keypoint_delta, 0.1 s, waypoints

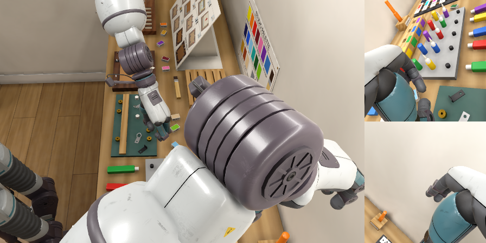R 164 448 232, 0 100 0, 94 0 34, 119, tips 21 -14 152, 30 130 154, 6 130 155. L -52 928 730, 1 100 -2, -64 2 77, 4, tips 24 -41 133, 27 -76 135, 8 -54 93. Base. Camera 988, 3 76 64, 100 -4 0

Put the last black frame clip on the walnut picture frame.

R499499500501501501501500501 L470528479504501499509499491t500501501i500500500m500500500 B500500500
